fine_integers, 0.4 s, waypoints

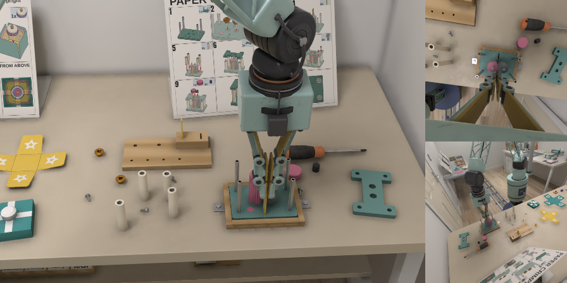R 485 -650 96, 0 0 -100, 0 -100 0, 2. Base. Camera -322 -510 869, 77 -3 -63, -5 -100 0
48539,-64964,9621,-31389,-30,-44,169,0,0,0

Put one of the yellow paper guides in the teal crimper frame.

48547,-64978,9546,-31383,-32,-35,1294,-15,3,1
